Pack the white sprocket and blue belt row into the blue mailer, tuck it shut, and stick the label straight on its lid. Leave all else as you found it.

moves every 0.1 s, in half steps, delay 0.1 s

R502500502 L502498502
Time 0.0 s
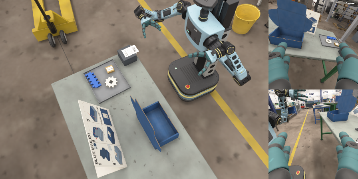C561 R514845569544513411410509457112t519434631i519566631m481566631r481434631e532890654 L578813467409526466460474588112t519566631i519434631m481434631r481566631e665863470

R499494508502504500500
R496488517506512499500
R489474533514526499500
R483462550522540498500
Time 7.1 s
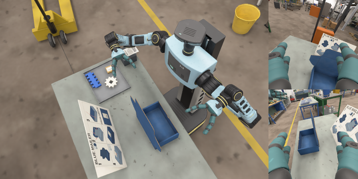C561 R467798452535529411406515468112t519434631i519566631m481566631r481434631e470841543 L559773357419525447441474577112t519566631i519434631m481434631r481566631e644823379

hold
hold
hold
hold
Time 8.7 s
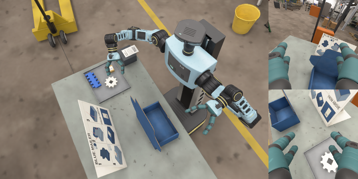C561 R448831468506568427401511502072t519455632i519542633m481542633r481458633e479838559 L559773357419526447441474577112t519566631i519434631m481434631r481566631e644823379

R451598553531520507500r500487498
R451598551529520507500
R454594547527520507500i500502499m500502499
R465578534521518506500
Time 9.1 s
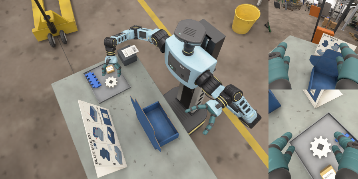C561 R438851479493581442402504518094t519445631i519555632m481555632r481445631e484840564 L559773357419526447441474577112t519566631i519434631m481434631r481566631e644823379

R476556520517514504500
R489530507510510503500
R496512502
hold
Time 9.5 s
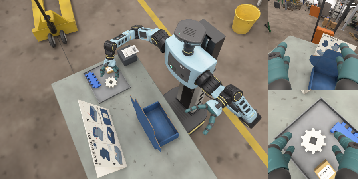C561 R434858481488585448403501524094t519445631i519555631m481555631r481445631e485840565 L559773357419526447441474577112t519566631i519434631m481434631r481566631e644823379

hold
hold
R499516494t500501500i500499500m500499500r500501500
R497536486
R496556478
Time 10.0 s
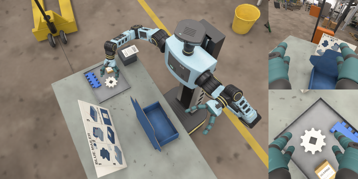C561 R434859481487585449403500525094t519445631i519555631m481555631r481445631e485840565 L559773357419526447441474577112t519566631i519434631m481434631r481566631e644823379

R494564477
R496558480
R499548488t500506500i500494500m500494500r500507500
R501534494t500512500i500488500m500488500r500513500
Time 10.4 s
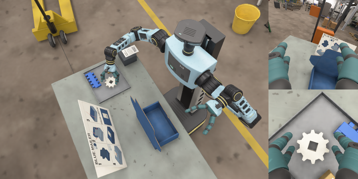C561 R433870477487585449403500525092t519446631i519554631m481554631r481446631e486843563 L559773357419526447441474577112t519566631i519434631m481434631r481566631e644823379

R502524498t500512500i500488500m500488500r500513500
Rt500501500i500498500m500498500r500502500
R500506502t500505500i500491500m500491500r500510500
Rt500512499i500480498m500478498r500522498
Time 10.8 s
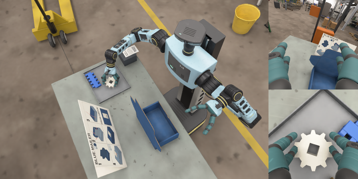C561 R433874476487585449403500525071t519457631i519544631m481545631r481455631e486844562 L559773357419526447441474577112t519566631i519434631m481434631r481566631e644823379

R500502502t500522497i500467494m500466494r500535494
Rm500467495
Rt500493501i500512501m500495500r500505500
Rm500495500r500505500
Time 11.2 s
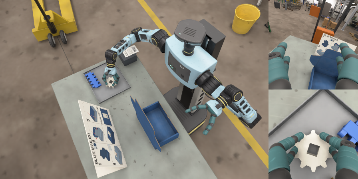C561 R433875476487585449403500525027t519475629i519517628m481543631r481457631e486844562 L559773357419526447441474577112t519566631i519434631m481434631r481566631e644823379

Rm500493500r500506500
Rr500508500
R500500502m500491500r500509501
R500494502m500490500r500510501
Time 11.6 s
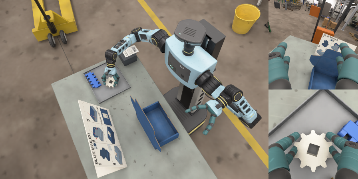C561 R433875476487585449403500525060t519462631i519538631m481544631r481456631e486844562 L559773357419526447441474577112t519566631i519434631m481434631r481566631e644823379

R500488502m500489500r500511501
R502476502m500488500r500512500
R502470502m500487500r500513500
R502470500r500514499
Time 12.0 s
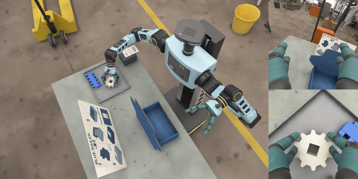C561 R433872476487585449403500525061t519461631i519538631m481543631r481456631e486844562 L559773357419526447441474577112t519566631i519434631m481434631r481566631e644823379

R502476500m500486500r500515499
R502484500500498500500m500485500r500516499
Rm500484499r500516499
Rm500483499r500517499
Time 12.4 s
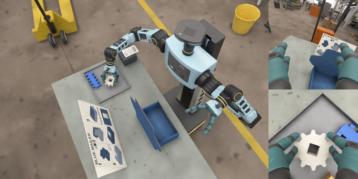C561 R433869476487585449403500524061t519461631i519538631m481544631r481457631e485843562 L559773357419526447441474577112t519566631i519434631m481434631r481566631e644823379

Rm500482499r500518498
hold
Rm500481498r500519498
R502494500500494500500m500480498r500520498
R504490498500488500500m500479498
R513480485500476500500m500478498r500521497
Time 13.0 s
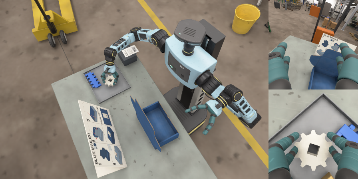C561 R433868475488585449402500522061t519461631i519538631m481543631r481457631e484842562 L559773357419526447441474577112t519566631i519434631m481434631r481566631e644823379

R525474469500466500500r500522497
R545468447498458500500m500477497
R562466434498458500500m500476497r500523497
R575464428500460500500m500475497
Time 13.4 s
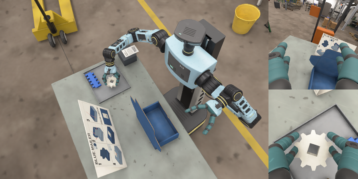C561 R440863467501585447400500498061t519461631i519539631m481543631r481457631e479841557 L559773357419526447441474577112t519566631i519434631m481434631r481566631e644823379

R586462431500464500500r500524497
R592462437498470500500m500474496r500525496
R595462442498474500500m500473496
R597462448498478500500m500472496r500526496
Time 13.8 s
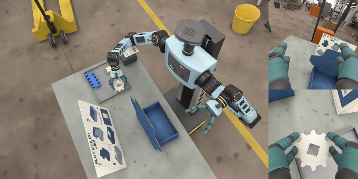C561 R456857456511585449402499479061t519461631i519539631m481543631r481457631e474843548 L559773357419526447441474577112t519566631i519434631m481434631r481566631e644823379

R600462450500480498500r500527496
R602464450500482498500m500471495
R602466450500484498500m500470495r500528495
R599468446498486498500
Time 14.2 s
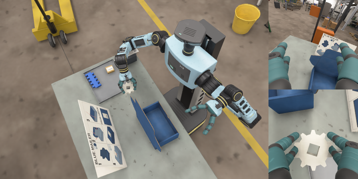C561 R471851448516585451405500469061t519461631i519539631m481543631r481457631e471844541 L559773357419526447441474577112t519566631i519434631m481434631r481566631e644823379

R597470442498490498500m500469494r500529495
R594474435498492498500r500530495
R589478427m500468494
R580484418m500467494r500531494
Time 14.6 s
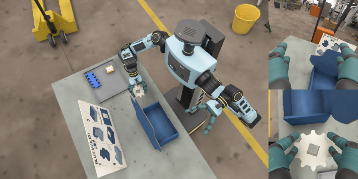C561 R491846435520585451407500463061t519461631i519539631m481543631r481457631e468846521 L559773356419526447441474577112t519566631i519434631m481434631r481566631e644823379

R574490412m500467493r500532494
R565496407m500466493
R559500402498502500500r500533493
R552504398498506500500m500465493
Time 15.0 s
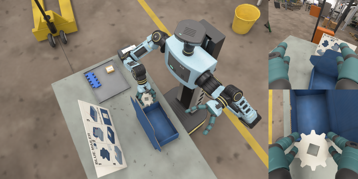C561 R502845421520585452407500462061t519461631i519539631m481543631r481457631e469845506 L559773356419526447441474577112t519566631i519434631m481434631r481566631e644823379

R546506397m500465492r500534493
R542508395498508500500m500464492r500535493
R538510396498508500500r500535492
R533510402496508500500m500463491r500536492
